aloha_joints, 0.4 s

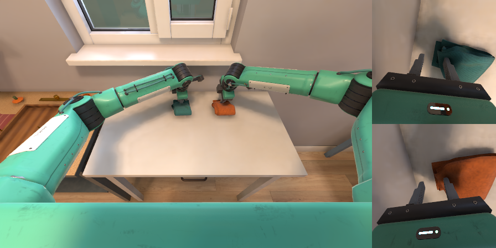R joints 85 35 -104 87 -113 59 -34, 726 -192 822, 39 3 -92, -92 -8 -39, 46. L joints 68 14 -77 77 45 -84 -19, 723 28 825, 40 6 -91, -90 -14 -40, 47. Torso joints 594. Base. Head 0 53. Camera 131 -1 1377, 60 0 -80, 0 -100 0
[1.194, 0.245, -1.351, 1.349, 0.793, -1.458, -0.340, 0.42, 1.491, 0.616, -1.809, 1.511, -1.972, 1.030, -0.599, 0.42, 0.594, 0.000, 0.000, 0.000, -0.002, 0.927]

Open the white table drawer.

[1.254, 0.272, -1.324, 1.468, 0.843, -1.567, -0.297, 0.42, 1.587, 0.674, -1.803, 1.636, -1.925, 1.106, -0.571, 0.42, 0.594, 0.000, 0.000, 0.000, -0.001, 0.927]
